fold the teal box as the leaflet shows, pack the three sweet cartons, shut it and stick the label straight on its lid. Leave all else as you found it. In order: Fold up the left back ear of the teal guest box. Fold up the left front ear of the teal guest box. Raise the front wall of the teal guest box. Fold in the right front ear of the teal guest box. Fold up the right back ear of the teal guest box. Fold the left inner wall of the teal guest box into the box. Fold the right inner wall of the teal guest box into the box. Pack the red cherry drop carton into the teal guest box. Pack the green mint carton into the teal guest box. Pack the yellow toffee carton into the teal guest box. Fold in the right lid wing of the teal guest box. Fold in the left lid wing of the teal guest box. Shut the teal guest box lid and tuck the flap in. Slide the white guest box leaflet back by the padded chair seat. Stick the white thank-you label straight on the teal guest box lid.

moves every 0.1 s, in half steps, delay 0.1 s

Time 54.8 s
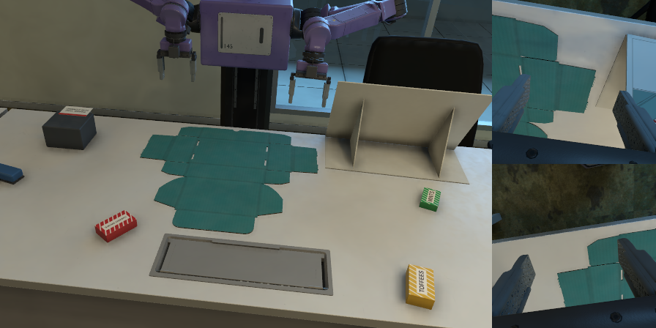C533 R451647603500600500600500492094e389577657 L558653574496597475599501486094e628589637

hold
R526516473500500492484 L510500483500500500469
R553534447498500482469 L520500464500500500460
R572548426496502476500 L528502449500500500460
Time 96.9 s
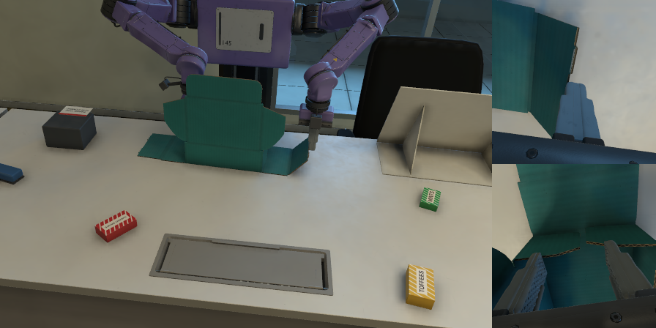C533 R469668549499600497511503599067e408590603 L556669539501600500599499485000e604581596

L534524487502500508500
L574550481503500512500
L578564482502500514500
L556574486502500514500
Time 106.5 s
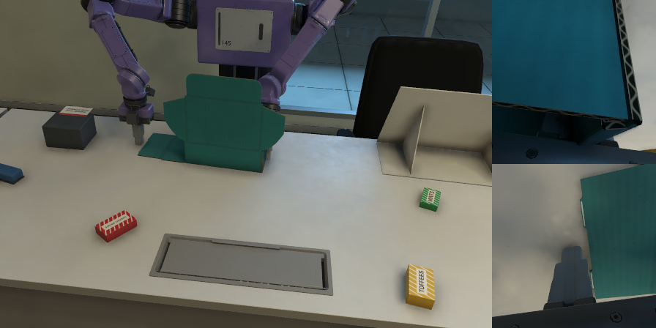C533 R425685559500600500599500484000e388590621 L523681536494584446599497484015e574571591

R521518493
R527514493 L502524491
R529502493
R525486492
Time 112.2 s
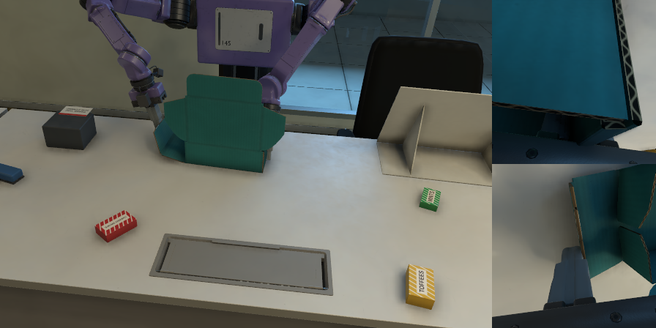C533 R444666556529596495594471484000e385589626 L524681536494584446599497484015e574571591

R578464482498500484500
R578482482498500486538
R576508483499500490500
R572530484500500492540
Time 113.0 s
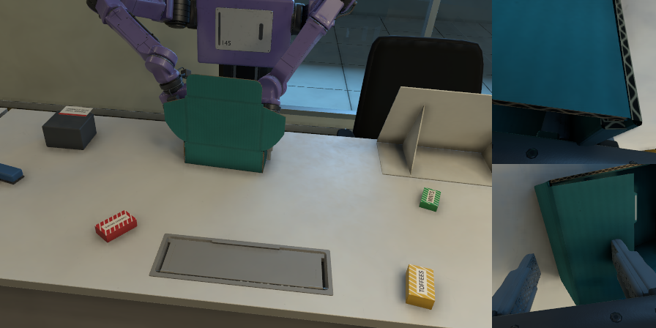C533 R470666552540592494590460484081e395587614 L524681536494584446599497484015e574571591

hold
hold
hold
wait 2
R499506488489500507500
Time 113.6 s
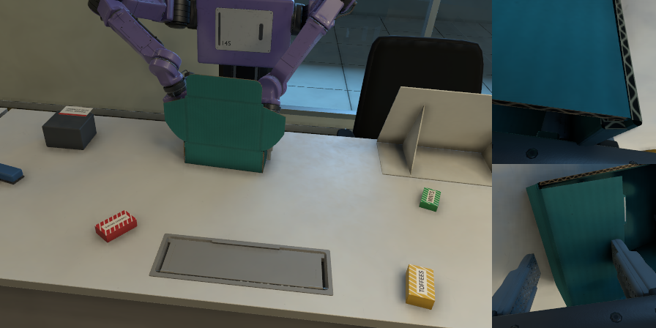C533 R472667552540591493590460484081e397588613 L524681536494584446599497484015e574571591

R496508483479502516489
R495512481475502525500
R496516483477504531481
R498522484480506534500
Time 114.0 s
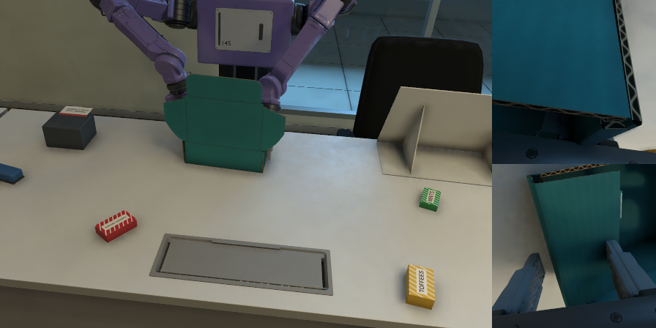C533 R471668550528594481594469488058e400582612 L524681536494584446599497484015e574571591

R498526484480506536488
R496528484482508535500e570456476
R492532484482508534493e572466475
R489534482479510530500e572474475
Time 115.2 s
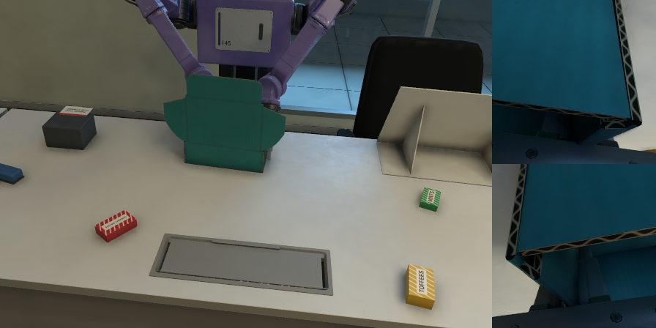C533 R467679545491583445599499483014e424572604 L524681536494584446599497485015e574571591

hold
R498506492
R498510492
R498512492
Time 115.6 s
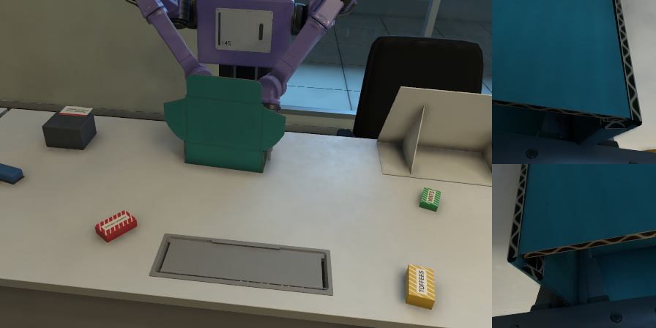C533 R467679545491583445598500483013e424572604 L524681536494584446599497485015e574571591

R498516492500502500509
R498522492500502502500
R498528492501502504500
R496532493501500506500
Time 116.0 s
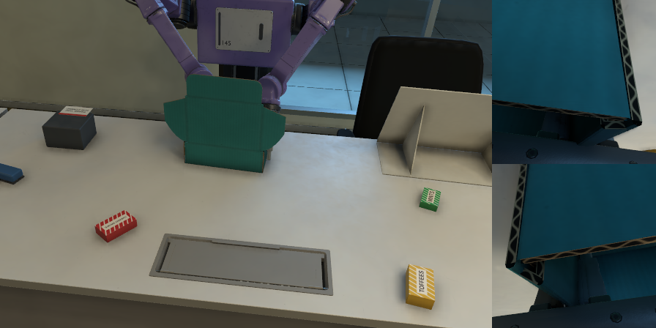C533 R467680545490583445598500483015e424572603 L524681536494584446599497485015e574571591

R496536493501500506500
R496534493
R496532493499500504500
hold
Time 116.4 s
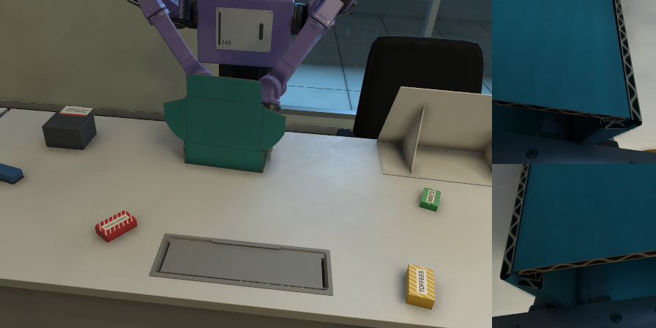C533 R466681545488584447598502482015e426573603 L524681536494584446599497485015e574571590

hold
hold
R498512492499500502520 L499508496498500499520
R501492496500500500500 L500488498500500500500
R502460500 L499456504
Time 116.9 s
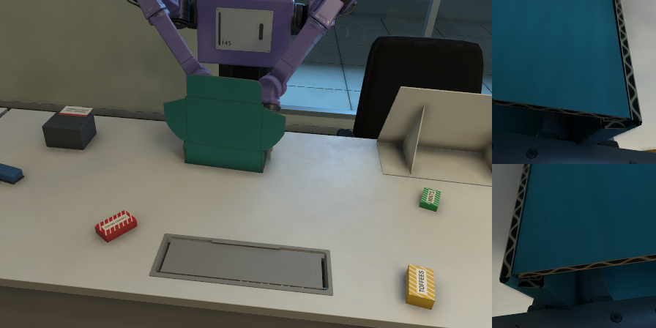C533 R466681545489585448598502482032e426573603 L524681536494584447599497485019e574571591

R501428506 L501424510
R502404516e483442546 L501402518
R502398522500502500506e478444551 L501396520
R490408519501504496500e466454554 L500396515e528446555
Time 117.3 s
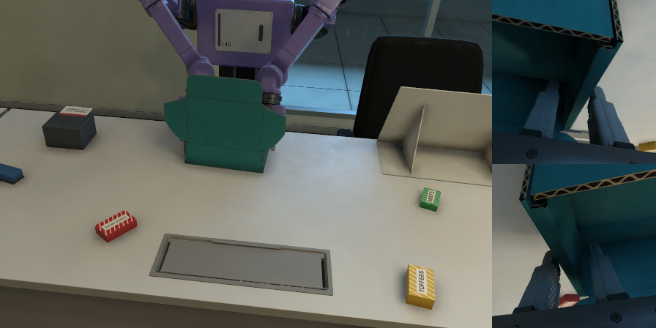C533 R467669546489584448598502482041e423563610 L524668538494584446599498485035e577560599

R473422515504508493517e453464557 L501396510e535454555
R442442517506516484500e425484562 L501390506e540462554
R414458520507522478513e404500568 L499388504e539470550
R391472519507526478500e399514573 L499420502
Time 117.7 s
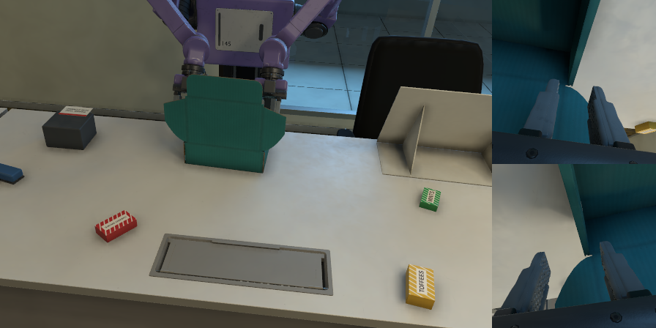C533 R463657549490586450597498478058e416559619 L524652540494584446599498485035e582554607

R384478515508526483500e407520573 L498460500
R379482512508524492500e425522569
R379484510506524500500e438520563
R375484511506522507500e449518560
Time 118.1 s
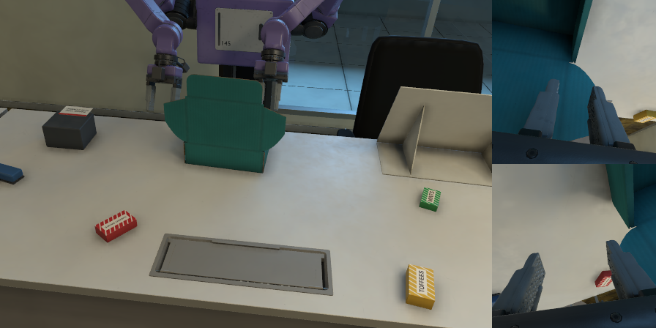C533 R440651552492589455592489461071e396563635 L524641540494584446599497484035e586552611

R373484512505520511500e458516554
R371484510505520511500e465516550
R378484508505518511500e474514544
R415490505504514509500e485508529 L500502500
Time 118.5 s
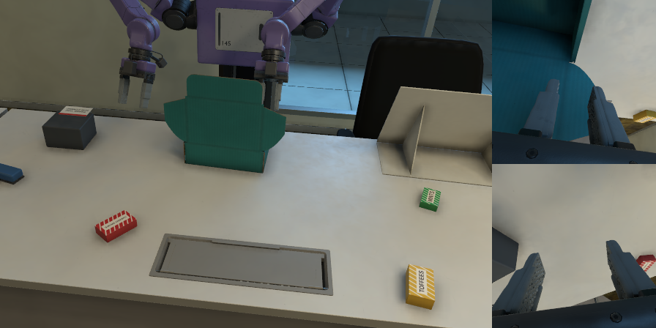C533 R418648555483590459587494450071e389566645 L524641540494584446599497485035e586552611

R457494503
hold
hold
hold
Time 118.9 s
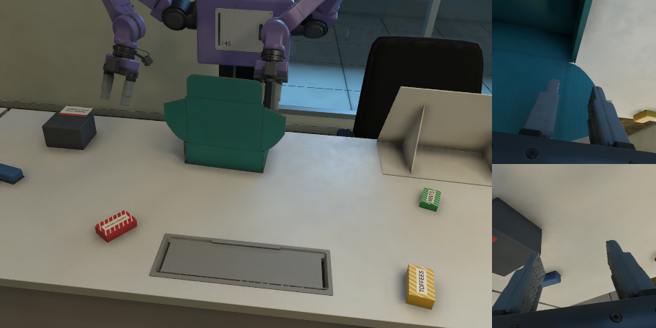C533 R410647555479590462584497446071e388566646 L524642540494584446599497485035e586552611

hold
hold
R499500502 L500500502
R499498504 L501498504
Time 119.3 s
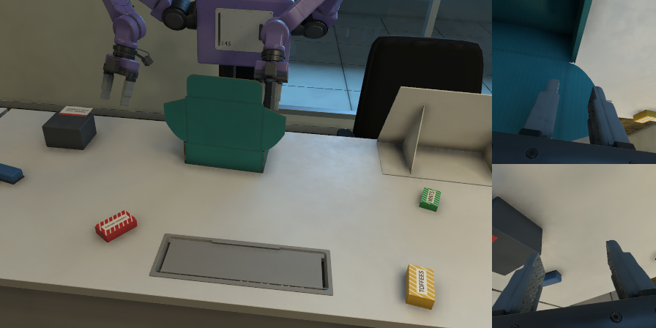C533 R410647555478590462584498446071e388566646 L524642540494584446599497485035e586552611

hold
hold
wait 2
R500498500 L500500500
R500490500e500492500 L500492502e498490500
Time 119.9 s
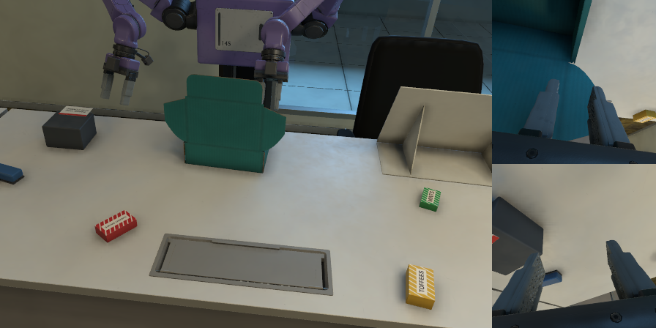C533 R410647556478590462584498446071e388566647 L524641540494584446599497485035e586552611

R500476500e500476500 L500476502e498476500
R500458500e500460500 L500458500e498460500
R500444500e501450504 L500444500e500450502
R500438500e501446504 L500438500e501448504
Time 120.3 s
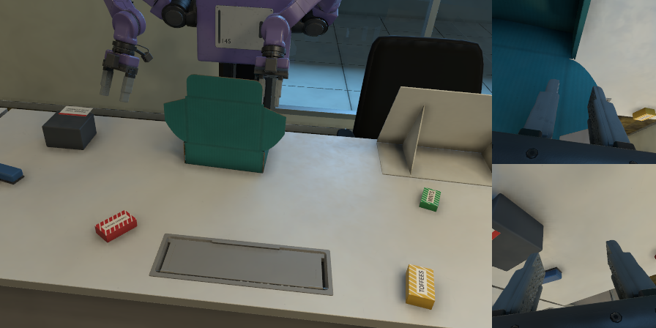C533 R410642556478590462584498446071e388560647 L524636541494584446599497485035e586546612

R500442500e500448502 L500444500e500448502
R500446500e500448502 L500446500e500448500
R500450500e500448500 L500450500e500450498
R500452500e500448500 L500450500e500450498
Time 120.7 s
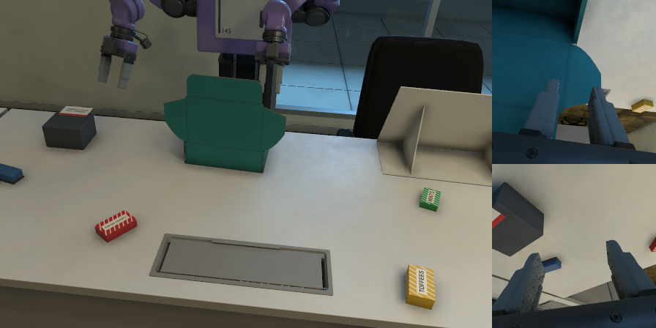C533 R410631556478590462584497446071e388551647 L524626541494584446599497485035e587536612

R500450500e500448500 L500450500e500450500
R500452502e500450500 L500452500e498450500
R500454500e500452500 L500454500e498450499
R500464500e497454497 L500462500e497452495
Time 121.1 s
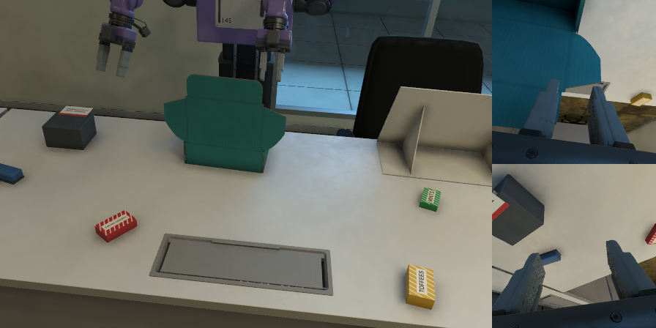C533 R410623556478590462584498446071e388542647 L524617541494584446599497485035e586528612

R500478500e497470495 Le497468495
hold
hold
L500498500
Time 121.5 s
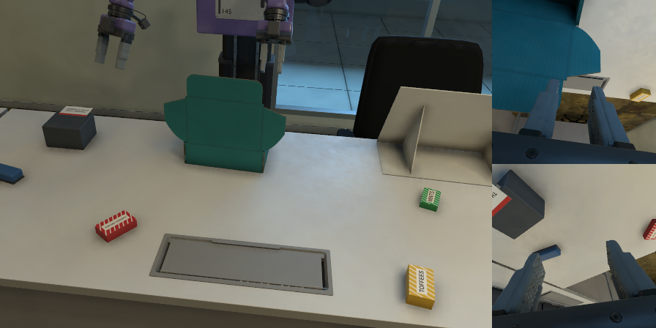C533 R410619556478590462584498446071e388538647 L524614541494584446599497485035e586523611

hold
hold
hold
B503500506
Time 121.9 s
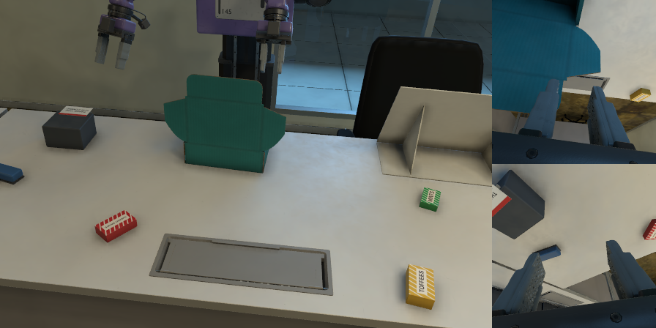C533 R410619556478590462584498446071e388538647 L524613541494584446599497485035e586524611

B509500519
R503500497 L502500500500498500500 B517501535
L505504495 B524501549
L507504494 B530502560
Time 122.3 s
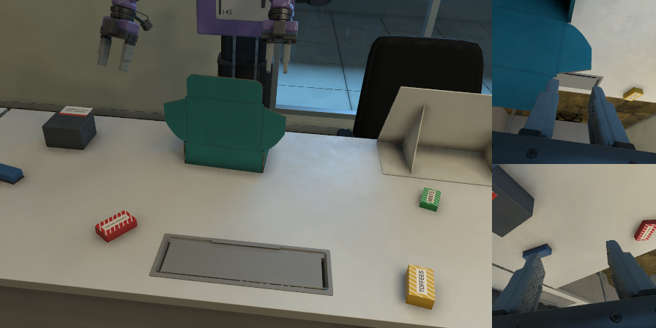C533 R416619548480590460587497451071e389538637 L530613539497584446599497490035e589523612

R505500495 B534502567
L504500499 B537502572
B537502573
B536502572
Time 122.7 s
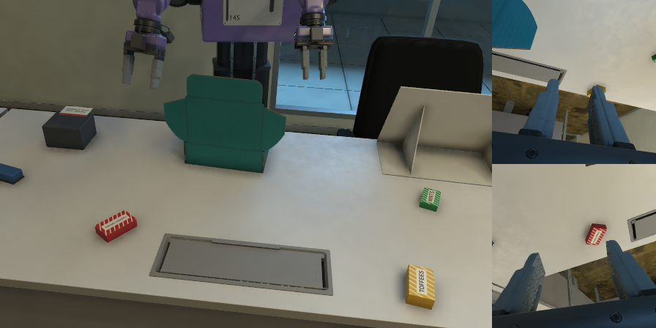C533 R446619515489590457595497470071e403538592 L560613531509584446599497512035e602523616

B532502566
B528502556
B521501543
B514501527
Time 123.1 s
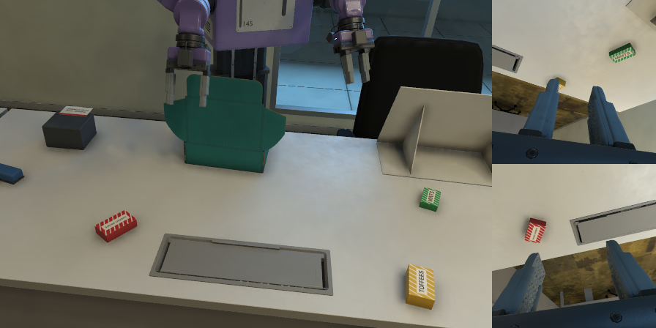C533 R478619493497590456599498488071e419538563 L587614529518584449595498530035e611523621

R495498503 L495496503 B506500512
R491498504 L492496502
hold
hold
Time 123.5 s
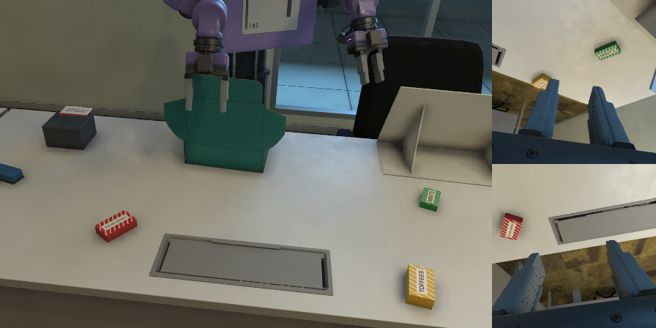C533 R483619490498590456600498492071e421538560 L591614530520584450594498533035e612523621

hold
hold
R475526484504512499500
R447550468506522499500
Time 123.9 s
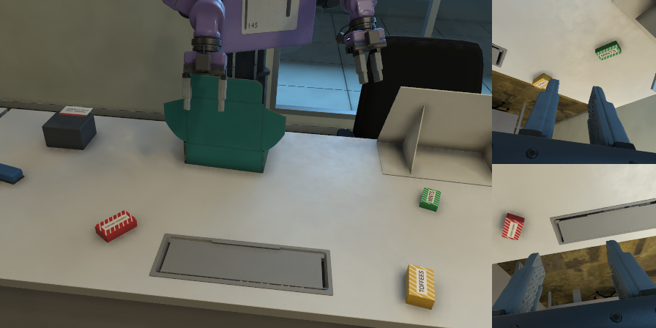C533 R482619490499590456600498492071e420538560 L590614530520584450594497533035e612523621

R425570457508530498500e496530476
R422574452508532498500e496534474
R422576452510534498500e499536471
R424574453508532498500e505534470
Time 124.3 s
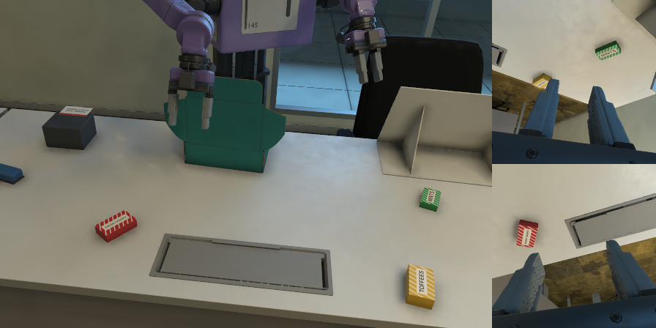C533 R472629484493592461597497476071e420543557 L590613530520584450594497533035e612523621

R425572455508532498500e507534469
R425572455508532498500e511534468
R425574455508534498500e514540466
R425574455507532496500
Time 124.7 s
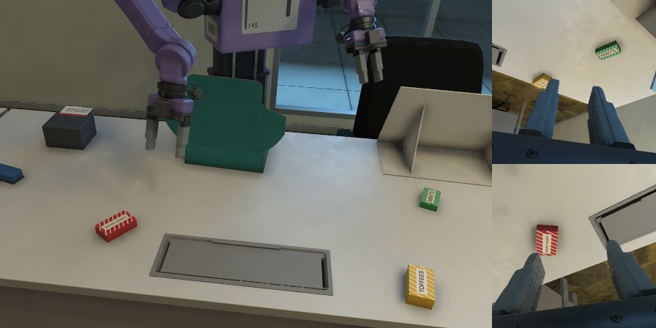C533 R458642475487594468590498457071e421549551 L590613530520584450594497533035e612523621

R426572453507532496500
R426572453507532496500
R427572455508532498500
R430568458508530498500
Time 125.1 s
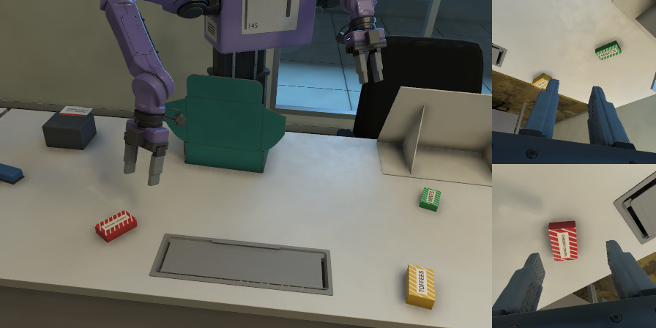C533 R445656467484596476580498440071e425557544 L590613530520584450594497533035e612523621

R453546471506520499500
R478522485502510500500
hold
hold
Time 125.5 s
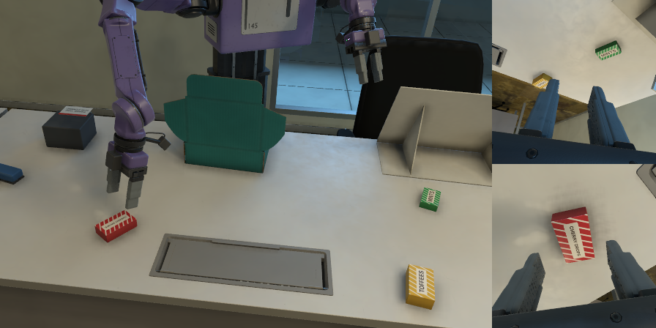C533 R435665462482597482571501429071e429565539 L590614529520584450594497533035e612523621

hold
hold
hold
R494520493500498500497
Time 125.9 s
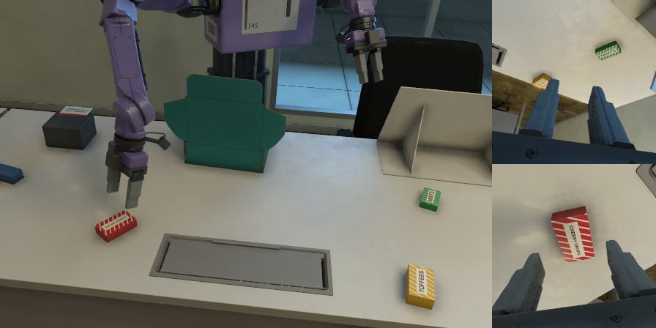C533 R435665462481597482571500429071e429565539 L590613530520584450594497533035e612523621

R491538488500494500500
R488552485500494500497e509546485
R490554484e510544489
R489552488500498498497
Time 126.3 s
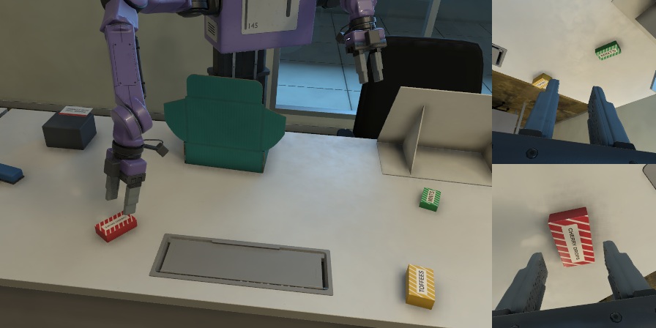C533 R434671460482597482572500431065e431571537 L590613530520584450594497533035e612523621

R491548490
R492546492500498500497
R492544492
R495532495
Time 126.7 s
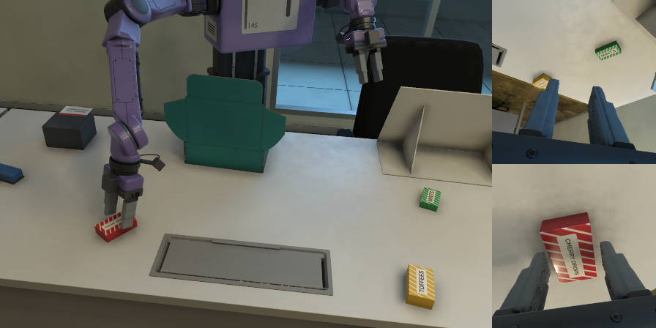C533 R432679458483597482573500432059e433576535 L590613530520584450594497533035e612523621

hold
hold
R500498500498502499497
hold
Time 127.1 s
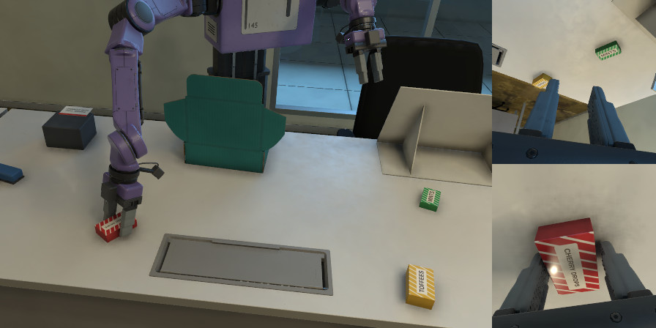C533 R432683457482597482573501432059e435580534 L590613530520584450594497533035e612523621

R500500500500500500497
hold
R500500500500500500497
hold
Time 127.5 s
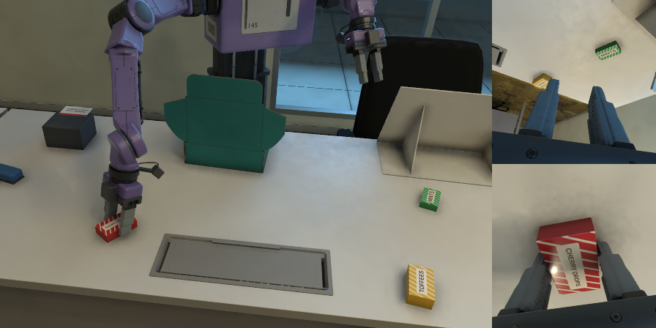C533 R432683457482597481573500432053e434580534 L590613530520584450594497533035e612523621

R500498500500500500497
hold
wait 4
R499498502
hold
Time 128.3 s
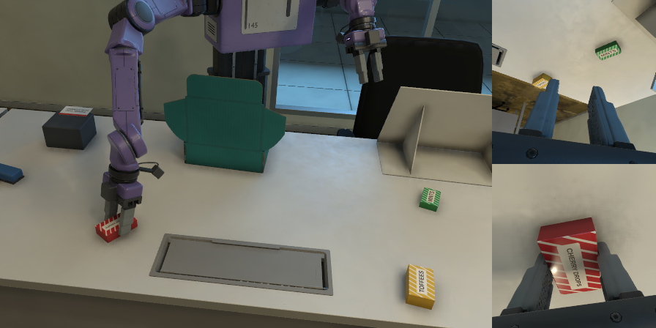C533 R432683457483597481573500432049e434580534 L590613530520584450594497533035e612523621

hold
R500498500
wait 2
R500472500 L521468511507500502500
R502444500 L543440522512502505504
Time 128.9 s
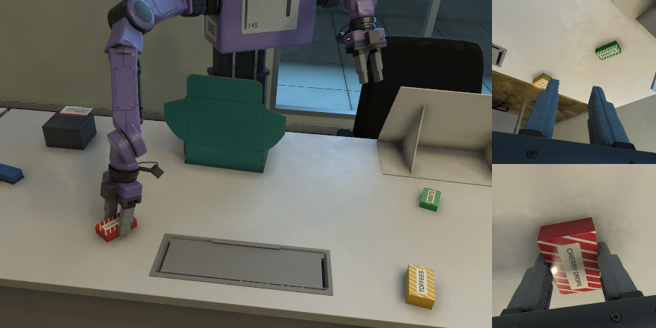C533 R431683457483597481573500432049e434579535 L590613530520584450594497533035e612523622

R505420503 L564430533516502506500e562516567
R511414510500496500500 L575448543518504508507e563526562
R525414516500490500500 L588472548520502507500e560534557
R539416523500484500500 L595490550522502507507e557538554
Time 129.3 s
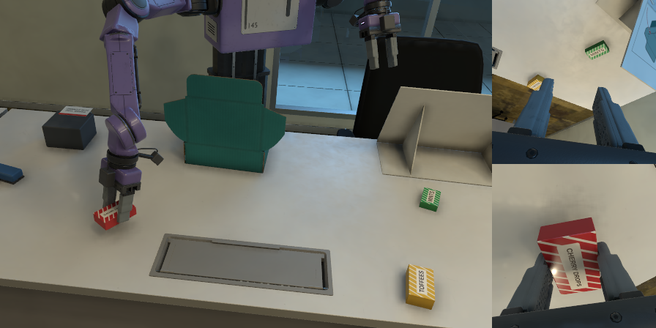C533 R432671458483597481573500432049e431571537 L600603535517588457595498532046e621525631

R553414530500480500500e465444534 L598502553522502507500
R561410538500476500500 L601506555522502507507
R567410543500474500500 L604508558522502507500
R569410542500472502500 L605508558524502506506
